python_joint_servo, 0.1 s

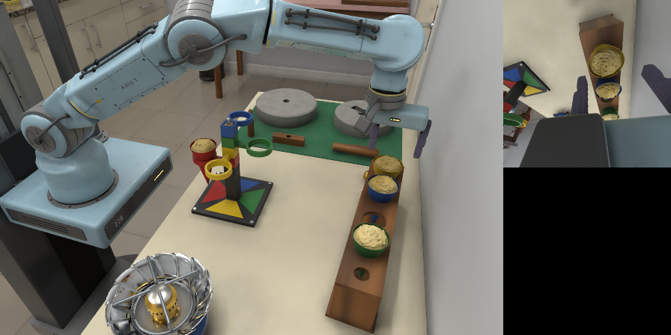R joints -5 54 18 49 -43 93 -93, 719 138 171, 1 0 -100, 100 -9 1, 72. Torso joints 468. Base. Camera 687 -497 568, -27 75 -61, 95 32 -3
arm.servo_j([-0.086, 0.938, 0.321, 0.863, -0.755, 1.628, -1.630])
arm.gripper.move(0.072)
torso.move(0.468)
base.move(0.000, 0.000, 0.000)

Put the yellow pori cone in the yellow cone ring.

arm.servo_j([-0.082, 0.942, 0.324, 0.893, -0.743, 1.586, -1.605])
